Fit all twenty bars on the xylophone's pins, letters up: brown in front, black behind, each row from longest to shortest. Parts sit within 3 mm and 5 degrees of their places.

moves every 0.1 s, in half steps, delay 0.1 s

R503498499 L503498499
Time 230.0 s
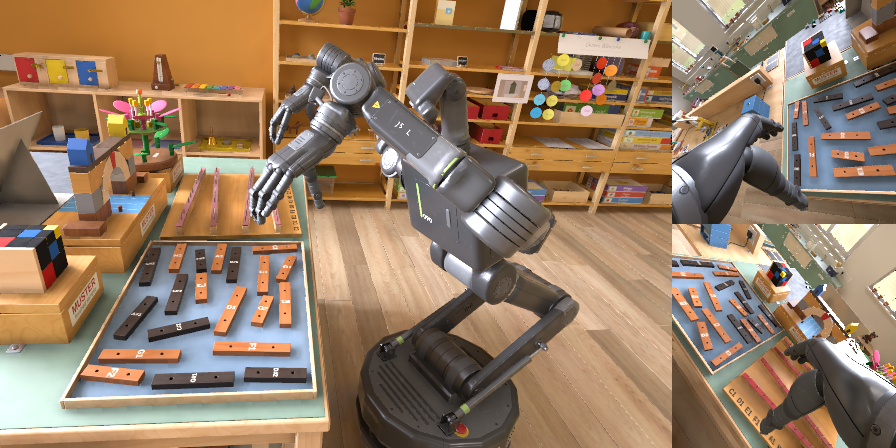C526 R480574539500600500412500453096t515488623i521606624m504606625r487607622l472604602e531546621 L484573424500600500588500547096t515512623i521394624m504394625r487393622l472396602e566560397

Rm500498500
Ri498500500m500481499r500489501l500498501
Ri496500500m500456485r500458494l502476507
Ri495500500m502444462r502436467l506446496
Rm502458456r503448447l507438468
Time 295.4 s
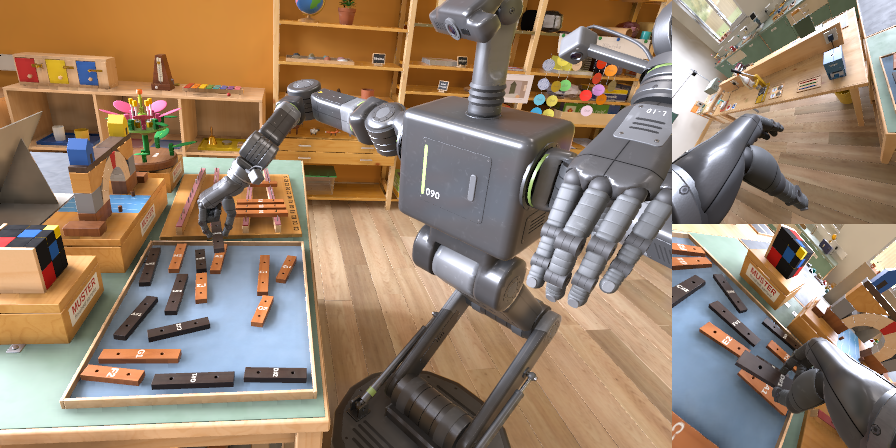C526 R432618487501600500406500466009t515530624i516566625m507544568r490541560l479540555e485552568 L555542336500600500577500564096t515512623i521394624m504394625r487393622l472396602e625552338

R422484538500460500500
R427492541500460500500
R433494539499458502500
R440498542499458502500
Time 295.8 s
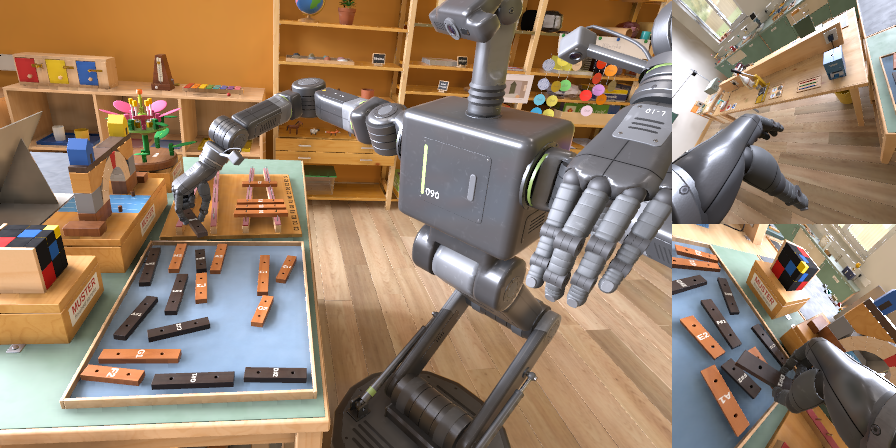C526 R417615495501600500418501442009t515530624i516566625m507544568r490541560l479540555e485553568 L555542336500600500577500564096t515512623i521394624m504394625r487393622l472396602e625552338

R449498542500460500500
R457498544500460500500
R464498543499460502500
R473498547501460503500
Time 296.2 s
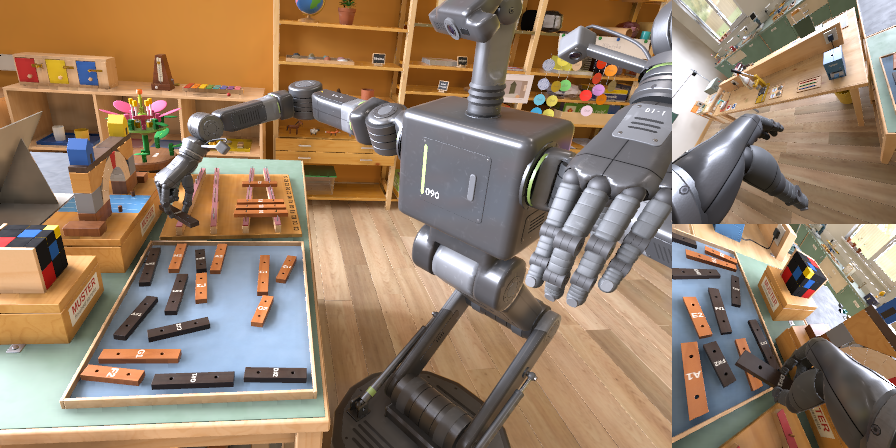C526 R406615504501600500437500422009t515530624i516566625m507544568r490541560l479540555e483555566 L555542336500600500577500564096t515512623i521394624m504394625r487393622l472396602e625552338

R482498547502458501500
R490496548500458500500
R497496547500460500500
R503498548500460500500
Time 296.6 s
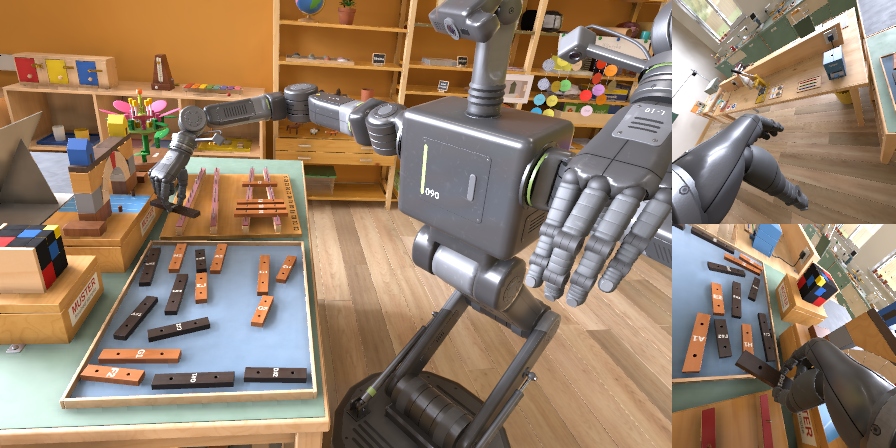C526 R403615513500600500461500408009t515530624i516566625m507544568r490541560l479540555e480556564 L555542336500600500577500564096t515512623i521394624m504394625r487393622l472396602e625552338

R509498551500460500500
R516500554500460500500
R521502554500460500500
R527506555500460500500
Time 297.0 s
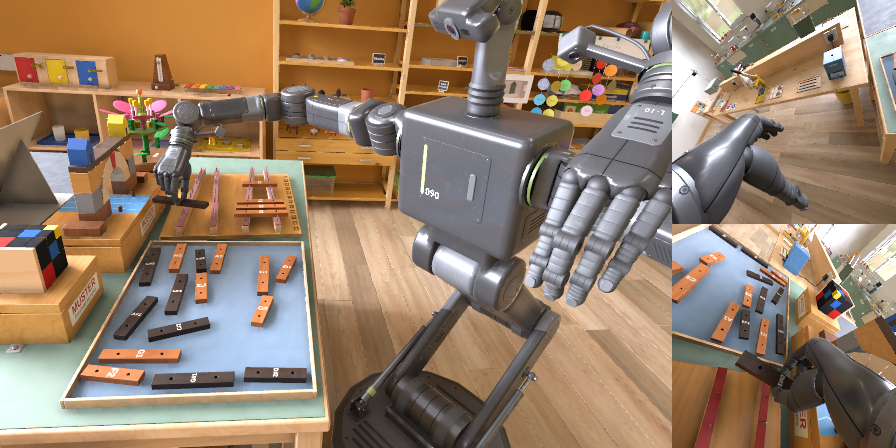C526 R405616524500600500487500401009t515530624i516566625m507544568r490541560l479540555e478557562 L555542336500600500577500564096t515512623i521394624m504394625r487393622l472396602e625552338

R528514553500462500500
R527522546502466501500
R522528537502474501500
R515526520500484500500
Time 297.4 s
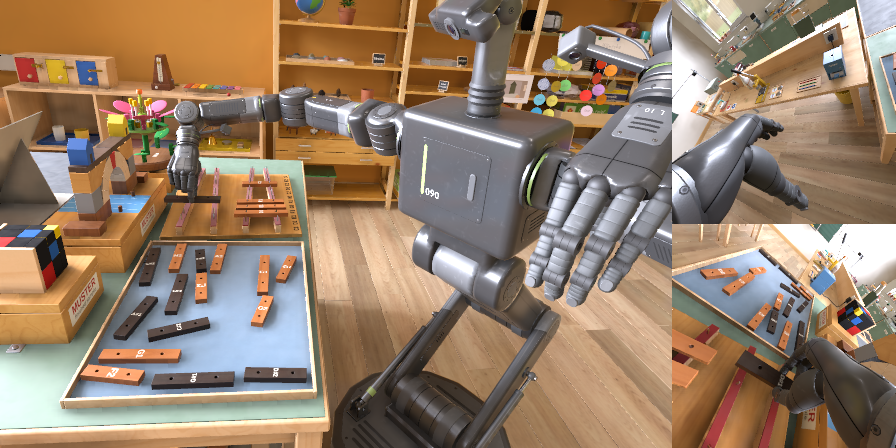C526 R409619534500600500512500401009t515530624i516566625m507544568r490541560l479540555e478558562 L555542336500600500577500564096t515512623i521394624m504394625r487393622l472396602e625552338

R506522510
R502512501
hold
hold
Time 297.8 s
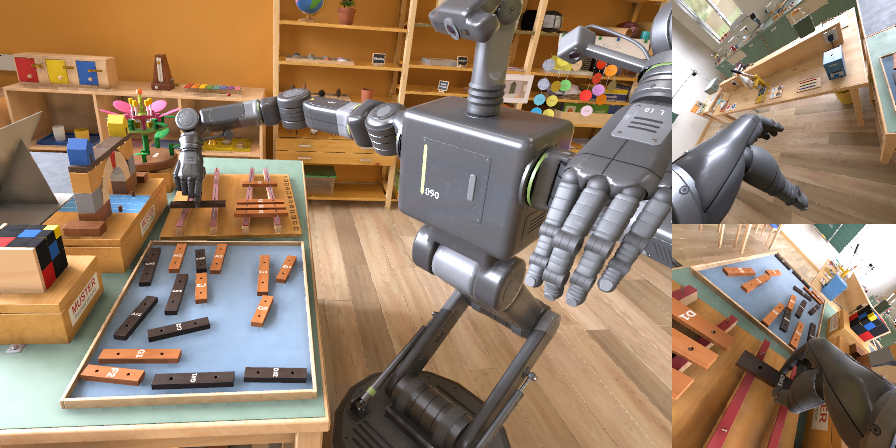C526 R410623536500600500517500401009t515530624i516566625m507544568r490541560l479540555e477559561 L555542336500600500577500564096t515512623i521394624m504394625r487393622l472396602e625552338

hold
R503496499500498500500
hold
R502500501t501505499i500495499l500500499
R499502502
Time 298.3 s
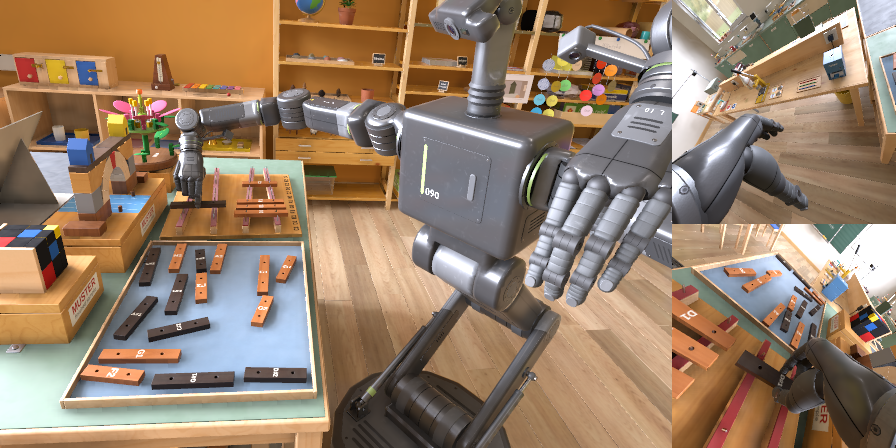C526 R411623536500600500518500402009t515530624i515566625m507544568r490541560l479540555e477559561 L555542336500600500577500564096t515512623i521394624m504394625r487393622l472396602e625552338

R501506503
R503508499
R503512499
R501512498
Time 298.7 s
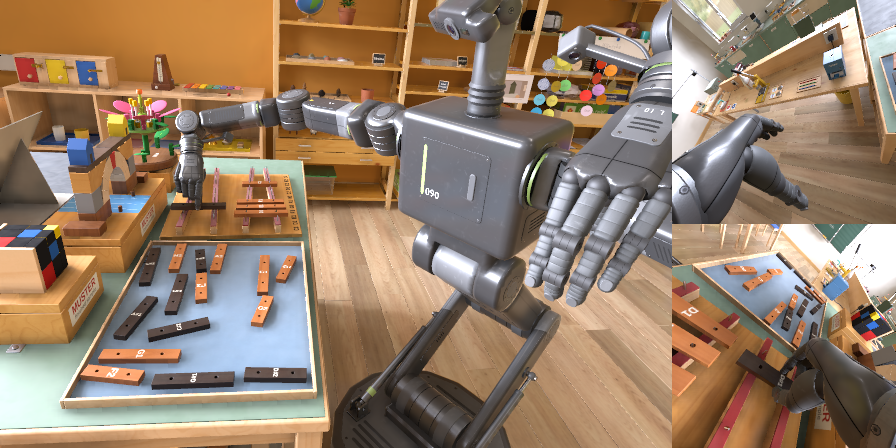C526 R411626537500600500517500402009t515530624i515566625m507544568r490541560l478540554e476560560 L555542336500600500577500564096t515512623i521394624m504394625r487393622l472396602e625552338

R501508498
hold
hold
hold
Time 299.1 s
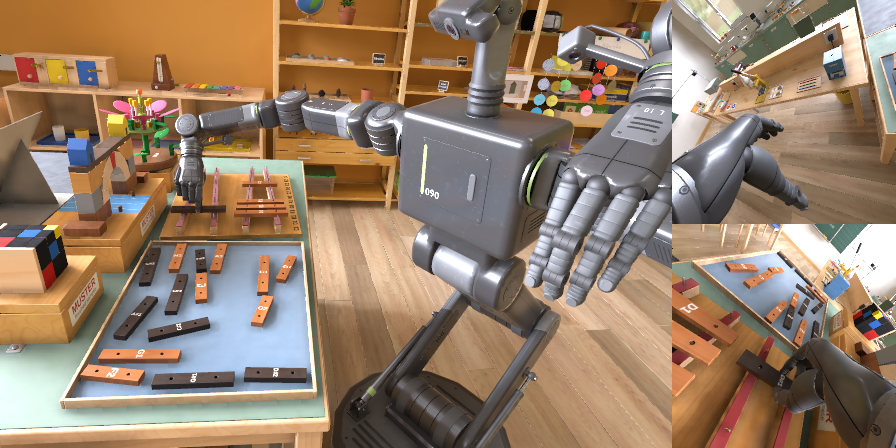C526 R411627536500600500517500402009t515530624i515566625m507544568r490541560l478540554e476561560 L555542336500600500577500564096t515512623i521394624m504394625r487393622l472396602e625552338

hold
hold
R503496499
hold
hold
R501496498
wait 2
R503506499t500503499i500497499
R503514499t500499500i500499500
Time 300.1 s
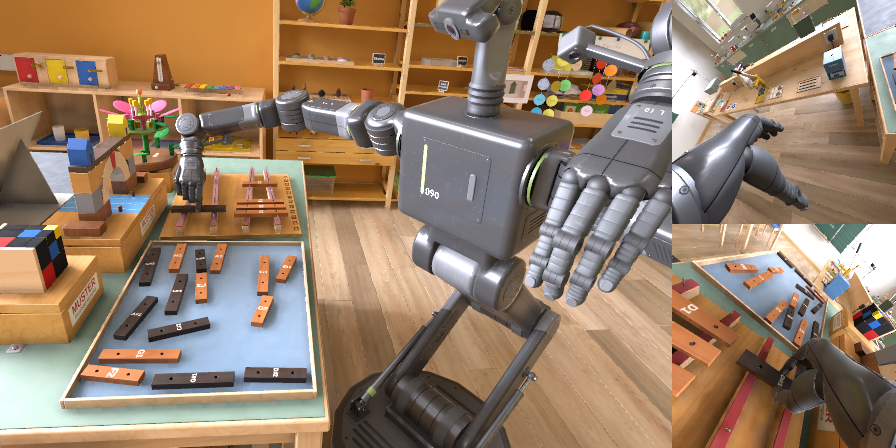C526 R411627536500600500517500402010t515530624i515566625m507544568r490541560l478540554e476560560 L555542336500600500577500564096t515512623i521394624m504394625r487393622l472396602e625552338

Ri500501500
Rt500498500i500502500
Rt500498500i500503500
Rt500497500i500503500
R500486500t500497500i500502500m500500502r500500502l500500502
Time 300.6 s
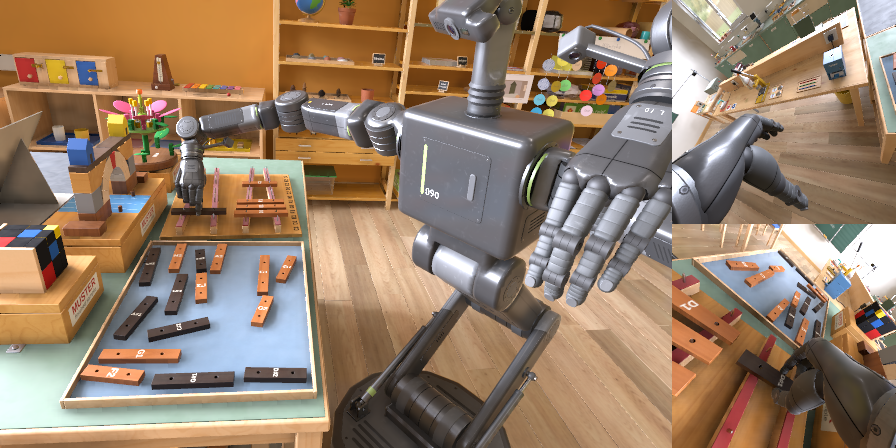C526 R411629536500600500517500402013t515528625i515568625m507544568r490541560l478540554e476561560 L555542336500600500577500564096t515512623i521394624m504394625r487393622l472396602e625552338

R500472496i500499500m500499503r500499503l501499502
R498450481i500499500m500498504r500498503l501498503
R497436461500502500500m499499504r500499503l501499503
R492440429m499500502l500500502
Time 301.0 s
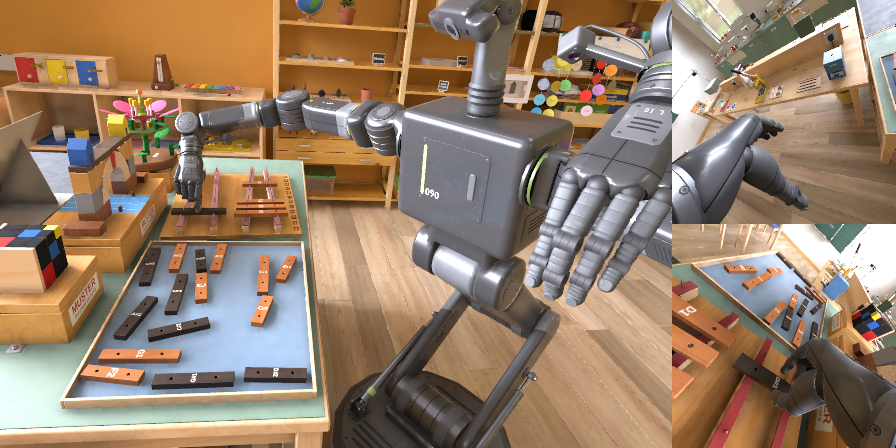C526 R410623534500600500517500402015t515525624i515569625m507543571r490540563l479538557e477559561 L555542336500600500577500564096t515512623i521394624m504394625r487393622l472396602e625552338

R487454403m500501502r500500502
R483476383500502500500m500501502r500500502l500500501
R484490377l500500502
R485498375500504500500r500501501
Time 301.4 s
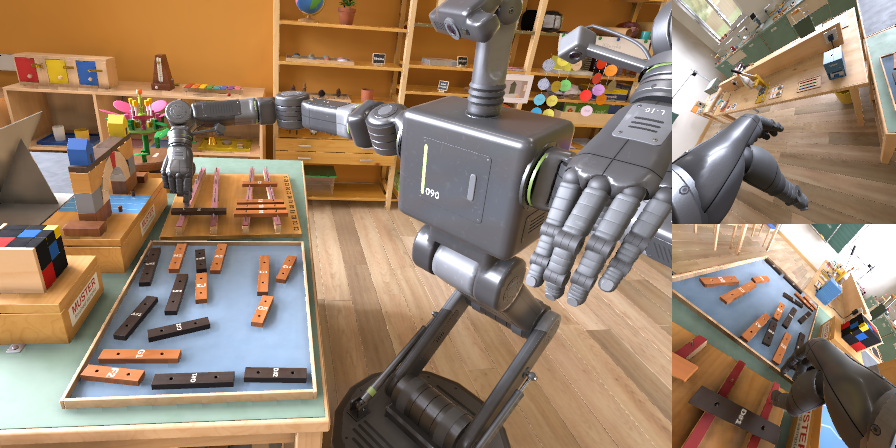C526 R407615515500600500516500401016t515525624i515569625m506543574r490539565l479539559e472561556 L555542336500600500577500564096t515512623i521394624m504394625r487393622l472396602e625552338

R487498379e465512452
R493498377500502500500e466506450
R494496378500502500500e466508446
R498498379
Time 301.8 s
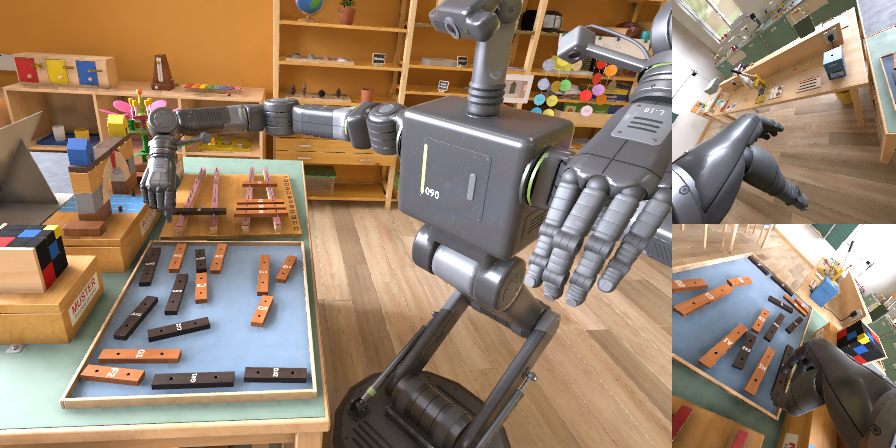C526 R405615491501600500514500401016t515525624i515569625m506544574r490540566l478539560e465563546 L555542336500600500577500564096t515512623i521394624m504394625r487393622l472396602e624552338

R501498378499502502500
R506498381499504502500
R511498381
R516496379
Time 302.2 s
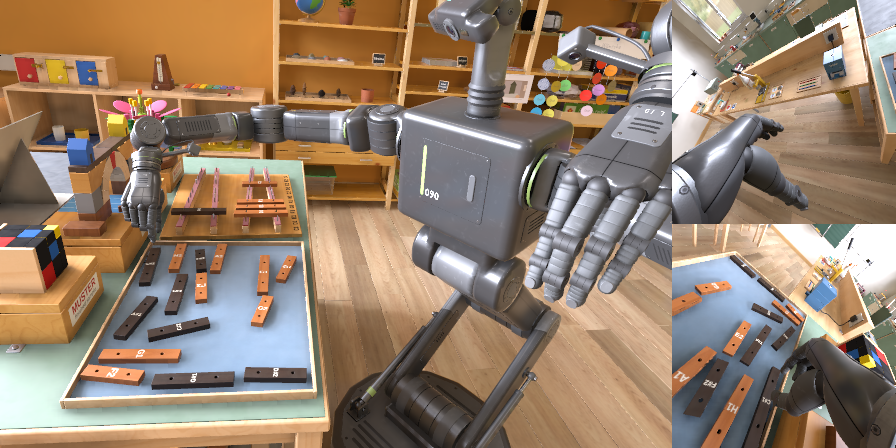C526 R405615466501600500512500401016t515525624i515569625m506544574r490540566l478539560e460566533 L555542336500600500577500564096t515512623i521394624m504394625r487393622l472396602e624552338

R519498378499502502500
R524498381500504500500e482500431
R528498381500504500500
R529496383
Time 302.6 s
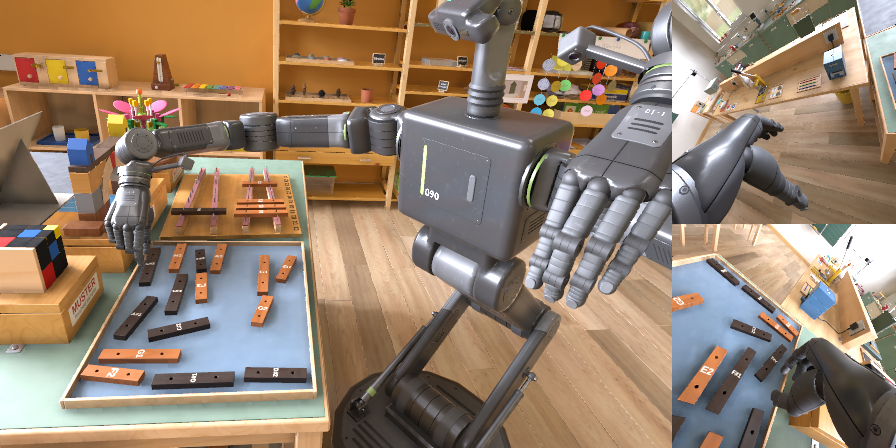C526 R409615442501600500510500401016t515525624i515569625m506544574r490540566l478539560e456567519 L555542336500600500577500564096t515512623i521394624m504394625r487393622l472396602e625551338

R534500383499502502500
R535502386
R539508386500504500500e498502417
R538528394e504508418
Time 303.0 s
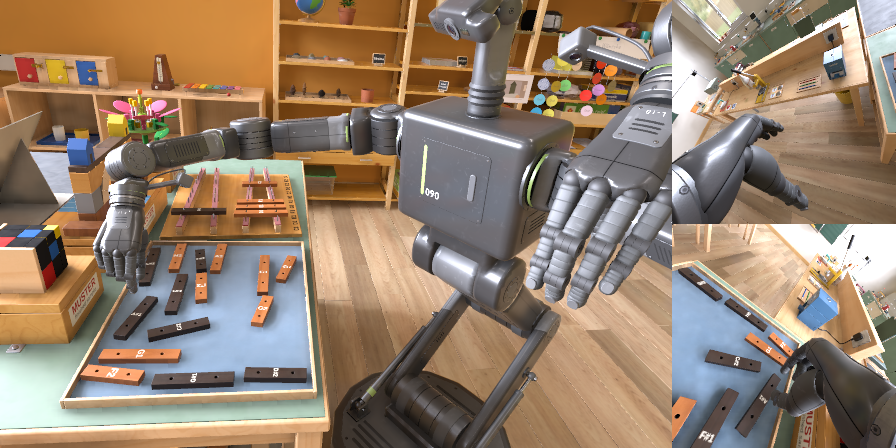C526 R415616419500600500509500400016t515525624i515569625m506544574r490540566l478539560e454568503 L555542336500600500577500564096t515512623i521394624m504394625r487393622l472396602e625552338

R534548406e509518422
R526562432499502502500
R515562459
R505546485
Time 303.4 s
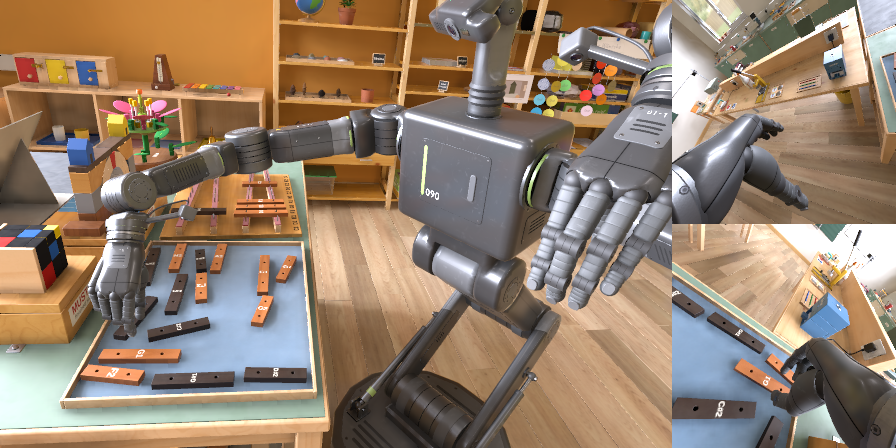C526 R421626401500600501507501400016t515525624i515569625m506544574r490540566l478539560e456572490 L555543335500600500577500564096t515512623i521394624m504394625r487393622l472396602e625552338

R504530495
R502512501
hold
hold
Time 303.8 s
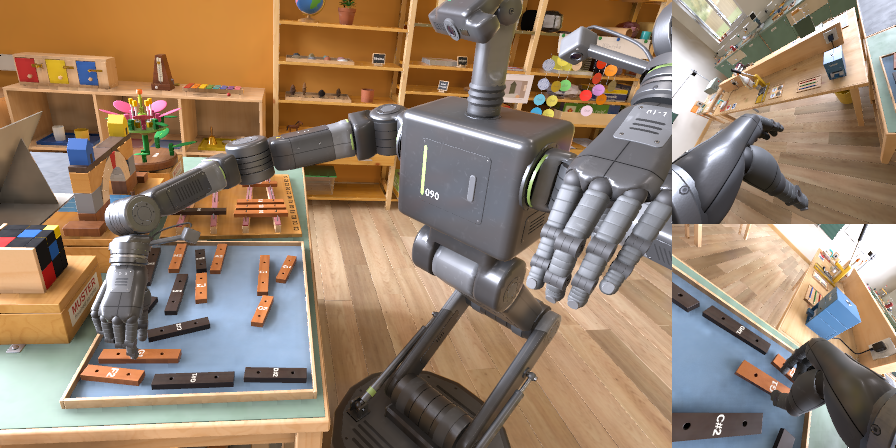C526 R422631400500600500507500400016t515525624i515569625m506544574r490540566l478539560e457575489 L555542336500600500577500564096t515512623i521394624m504394625r487393622l472396602e625552338

R501498503
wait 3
R500498504
hold
R500498504
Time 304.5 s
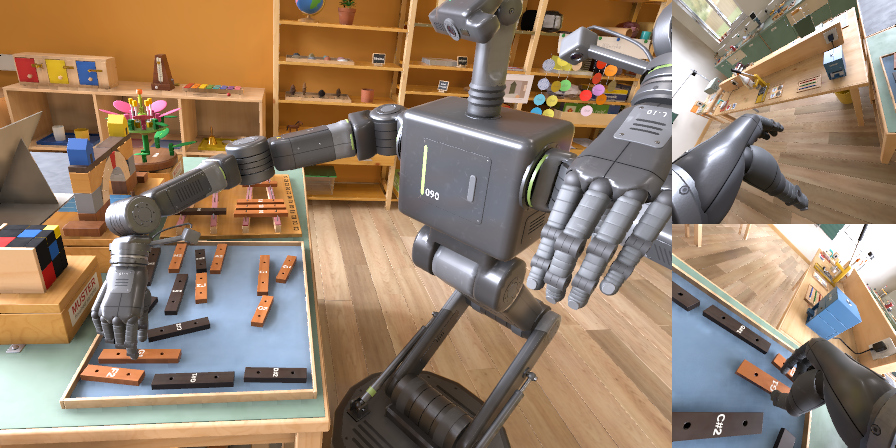C526 R421631400500600500507500400016t515525624i515569625m506544574r490540566l478539560e457575490 L555542336500600500577500564096t515512623i521394624m504394625r487393622l472396602e625552338

hold
hold
R501512503
R501524503
R501528503
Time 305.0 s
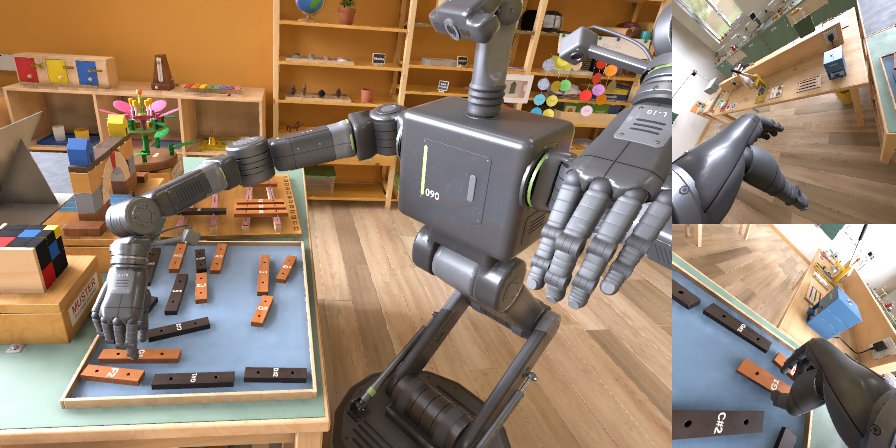C526 R422634400500600500507500400016t515525624i515569625m506544574r490540566l478539560e457576489 L555542336500600500577500564096t515512623i521394624m504394625r487393622l472396602e625552338

R499520502
R499512502
hold
R501498503
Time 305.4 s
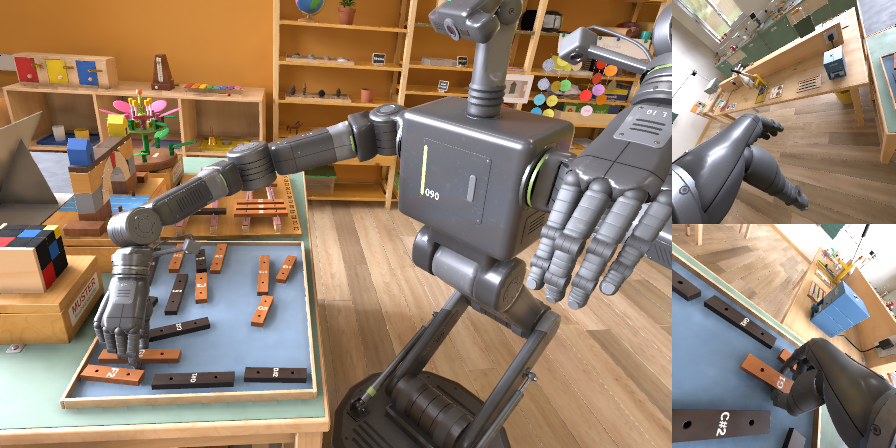C526 R421637400500600500507500400016t515525624i515569625m506544574r490540566l478539560e458578489 L555542336500600500577500564096t515512623i521394624m504394625r487393622l472396602e625552338

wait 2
Rt500505500i500495500
hold
Rt500505500i500494500
Rt500502500i500494500
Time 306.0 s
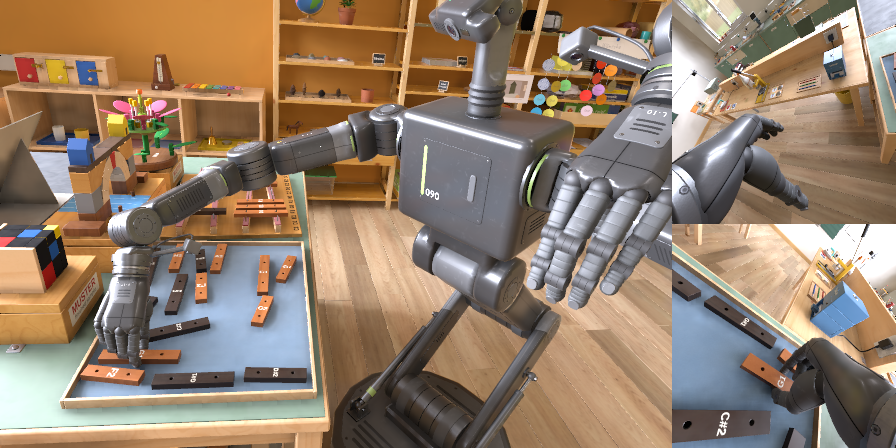C526 R421637400500600500507500400011t515529625i515566626m506544574r490540566l478539560e458578489 L555542336500600500577500564096t515512623i521394624m504394625r487393622l472396602e625552338

Rt501504499i501495499m500500499r500500499l501500499
Rt501505498i501494498m500500497r500500497l501500497
R501492503t501508498i501493498
R501480503m500500497r500500497l500500497
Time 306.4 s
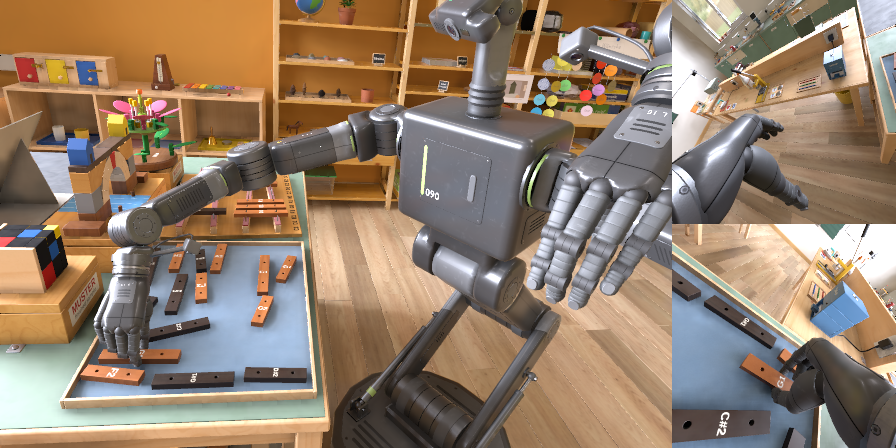C526 R421637400500600500507500400010t515529624i515564626m506544572r490540564l479539558e458578489 L555542336500600500577500564096t515512623i521394624m504394625r487393622l472396602e625552338

R499458506500502500500m500500497r500500497
R496434513498506499500t500507499m500500497l500501498e489464523
R492416530500516500500
R487412551500528500500m500500498r500501498l500501499
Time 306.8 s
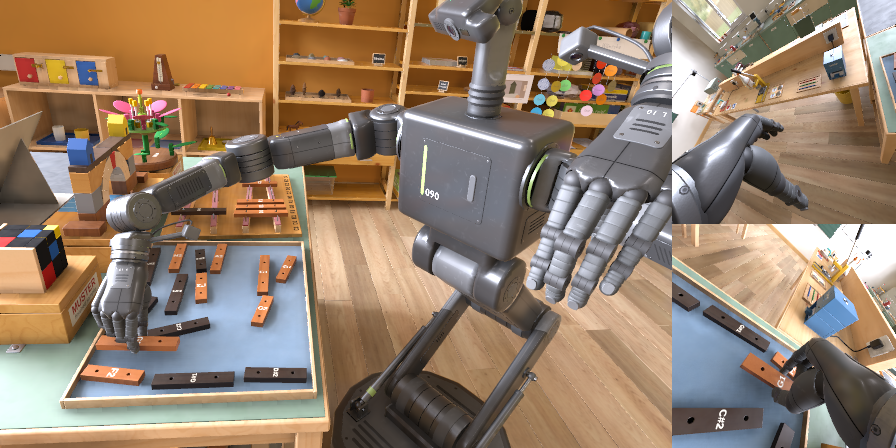C526 R420626403500600500502500400010t515529625i515564626m506544569r490540561l479540555e456571494 L555542336500600500577500564096t515512623i521394624m504394625r487393622l472396602e625551338

R483430567500536500500
R480452575500540500500
R479474576500542500500
R481488577500544500500
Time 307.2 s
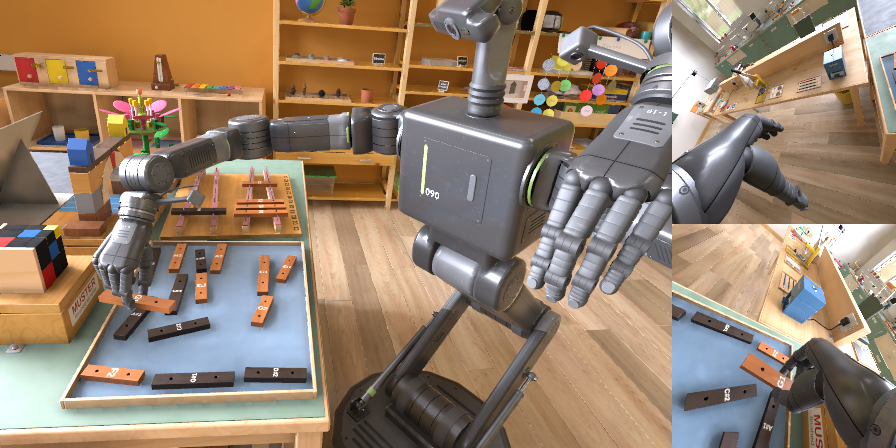C526 R417615417500600500476500403010t515530625i515564626m507544568r490541560l478540555e454565511 L555542336500600500577500564096t515512623i521394624m504394625r487393622l472396602e625551338

R483496576500542500500
R484496575500542500500
R485498577501542498500e513484562
R487498578501542498500
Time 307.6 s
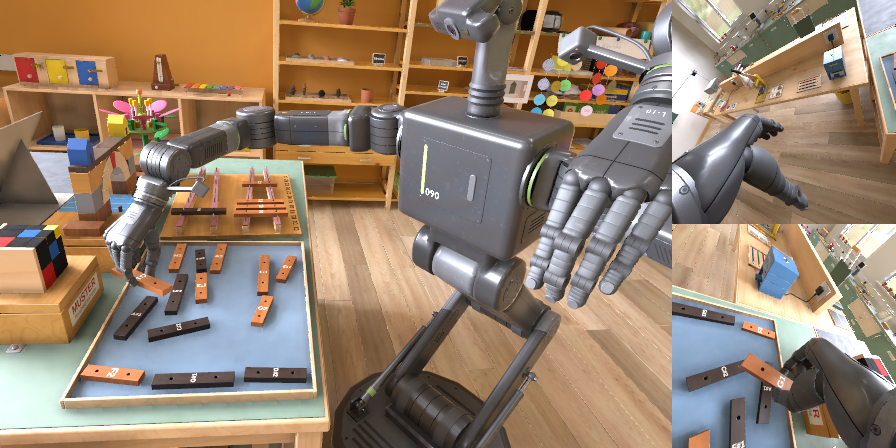C526 R413615432500600500449500414010t515530625i515564626m507544568r490541560l478540555e457563525 L555542336500600500577500564096t515512623i521394624m504394625r487393622l472396602e625551338

R488496576500542500500
R490498577500542500500
R492498576500542500500
R494498577500542500500
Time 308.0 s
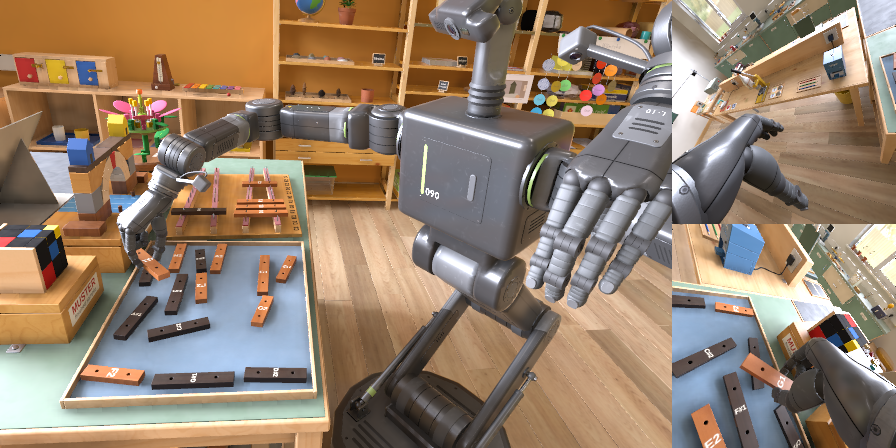C526 R411615447500600500426500433010t515530625i515564626m507544568r490541560l478540555e460561536 L555542336500600500577500564096t515512623i521394624m504394625r487393622l472396602e625551338

R497498576502542501500
R500498578502542501500
R503496577500540500500
R504496580500542500500
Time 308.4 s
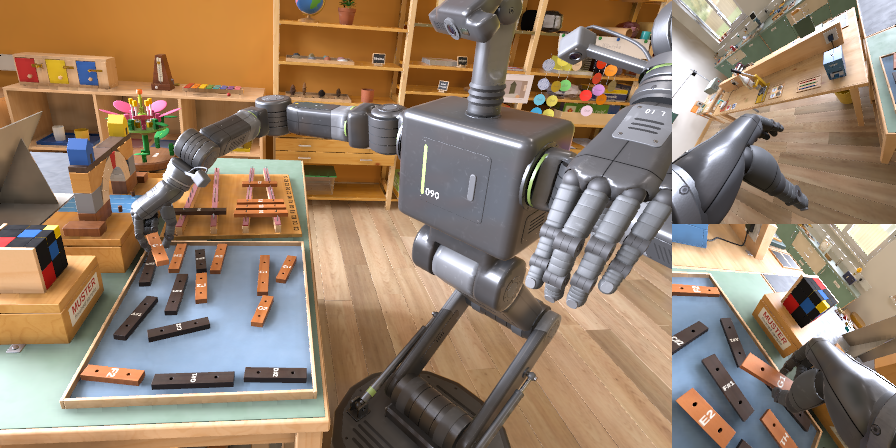C526 R411615462500600500410500456010t515530625i515564626m507544568r490541560l478540555e465560546 L555542336500600500577500564096t515512623i521394624m504394625r487393622l472396602e625552338

R506498580501542498500
R509498578501542498500
R511498579500540500500
R515498580502542501500
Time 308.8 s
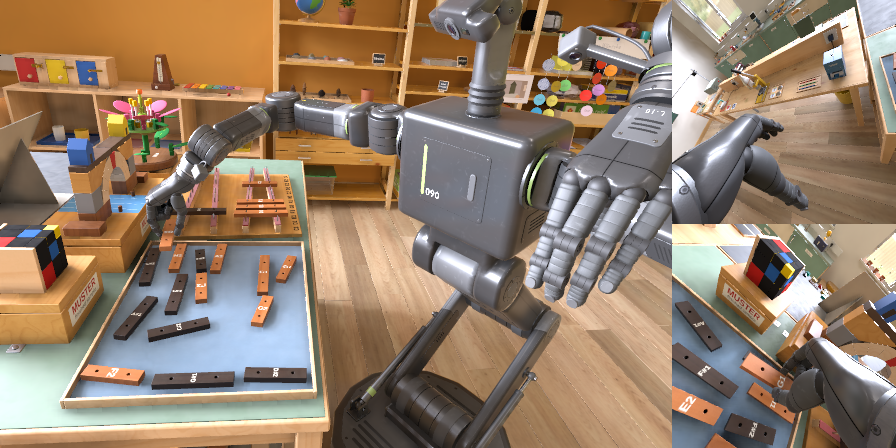C526 R412615478500600499401500484010t515530625i515564626m507544568r490541560l478540555e471559554 L555542336500600500577500564096t515512623i521394624m504394625r487393622l472396602e625552338

R518498582502542501500
R519496580500542500500
R521496581500542500500
R525498583501542498500
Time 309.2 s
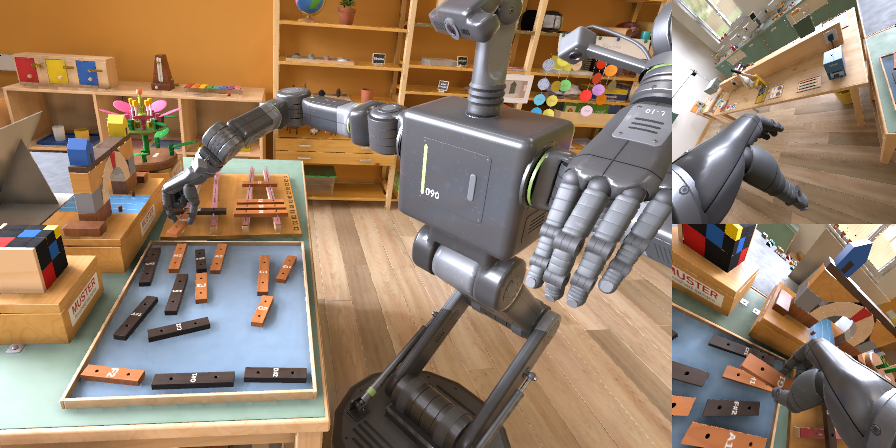C526 R415615495500600499401500514010t515530625i515564626m507544568r490541560l478540555e478557562 L555542336500600500577500564096t515512623i521394624m504394625r487393622l472396602e625552338

R527498582503540499500
R529498583502542501500
R532498582500542500500
R535498584500542500500e542494533
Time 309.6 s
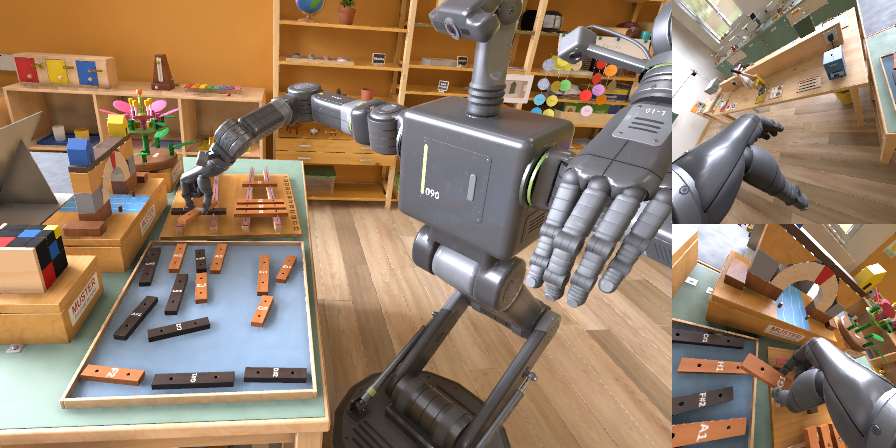C526 R421615511500600500409500541010t515530625i515564626m507544568r490541560l478540555e485555568 L555542336500600500577500564096t515512623i521394624m504394625r487393622l472396602e625552338

R537498584501542498500
R537498584501542498500
R540498583501542498500
R542498584502542501500
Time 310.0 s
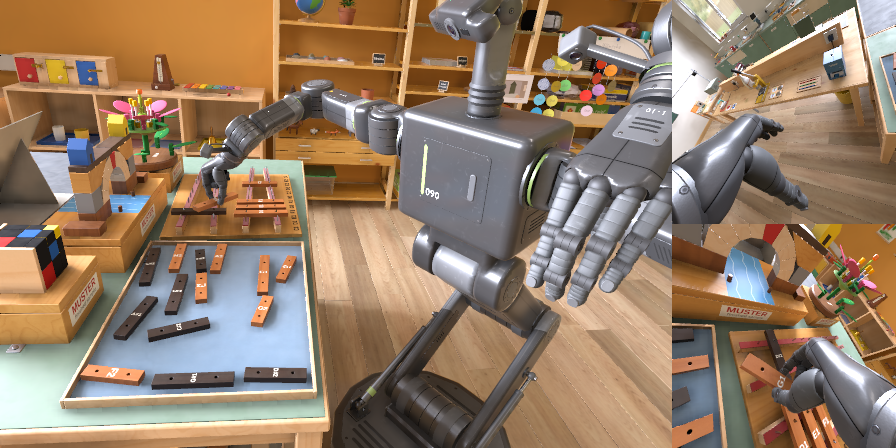C526 R428615528500600499425500566010t515530625i515564626m507544568r490541560l478540555e494553575 L555542336500600500577500564096t515512623i521394624m504394625r487393622l472396602e625552338

R544498583502542501500
R544498583500542500500e552492525
R544498583501542498500e551494522
R546498584501542498500e554494521
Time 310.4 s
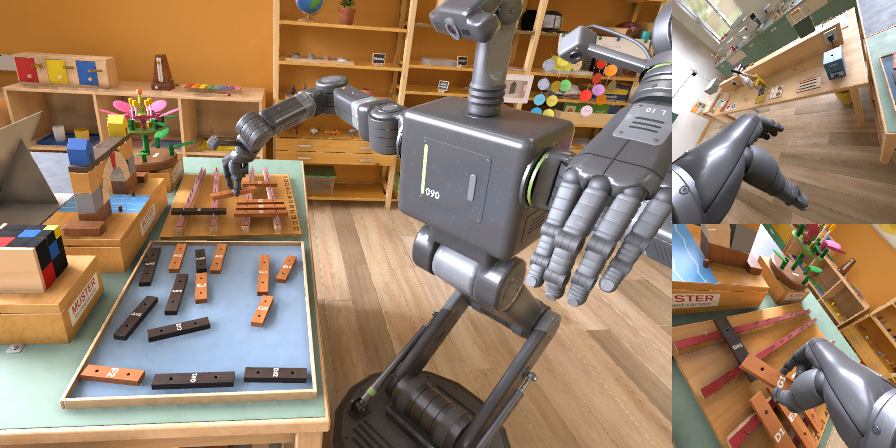C526 R437615545500600499447500585010t515530625i515564626m507544568r490541560l478540555e505551580 L555542336500600500577500564096t515512623i521394624m504394625r487393622l472396602e625551338

R548502585503542499500e555492520
R548506585500542500500
R543516576500536500500
R536528564500530500500
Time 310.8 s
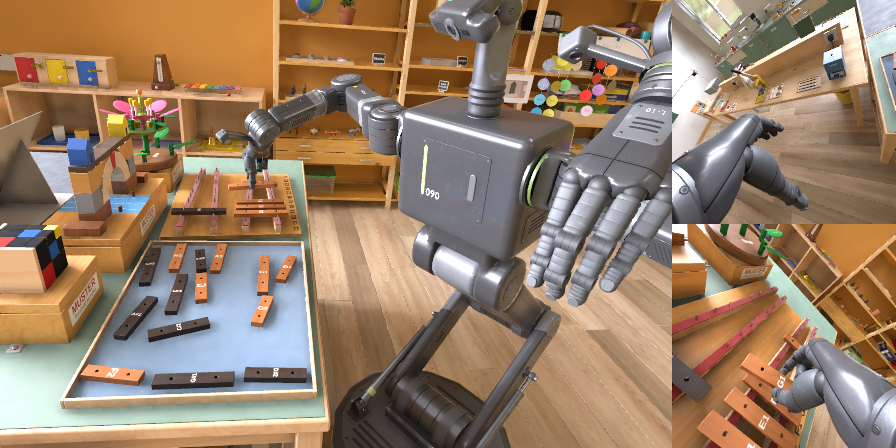C526 R447617562500600499473500596010t515530625i515564626m507544568r490541560l478540555e516549583 L555542336500600500577500564096t515512623i521394624m504394625r487393622l472396602e624552338

R524532543503520499500
R512528521503512499500
R504518506
hold
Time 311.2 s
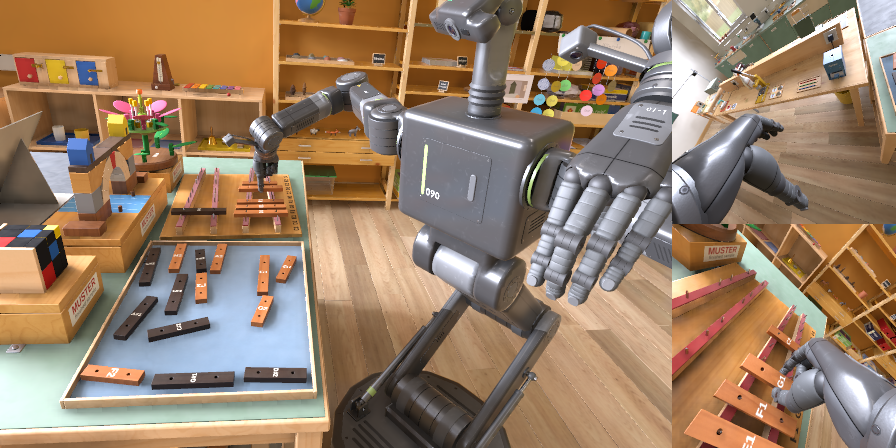C526 R450623568500600500483500599010t515530625i515564626m507544568r490541560l478540555e517549583 L555542336500600500577500564096t515512623i521394624m504394625r487393622l472396602e624552338

hold
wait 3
R498498495
hold
hold
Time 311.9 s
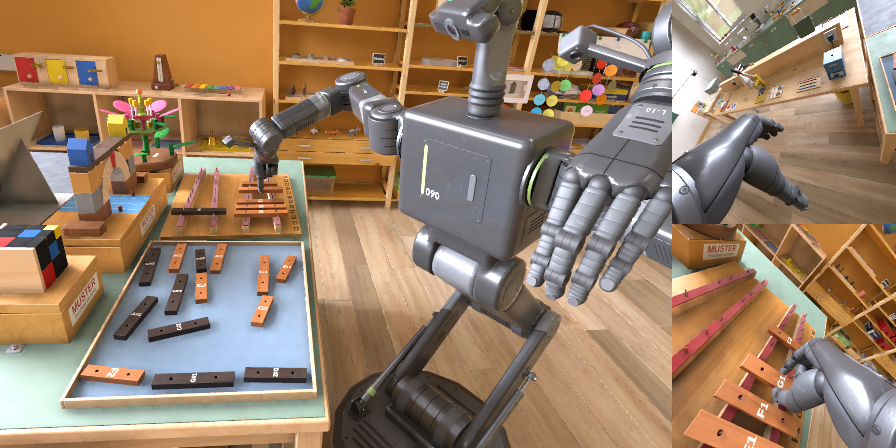C526 R450623568500600500483500598010t515530625i515564626m507544568r490541560l478540555e516549583 L555542336500600500577500564096t515512623i521394624m504394625r487393622l472396602e624552338

hold
R500502496
R501506494
R500508496
R499510497
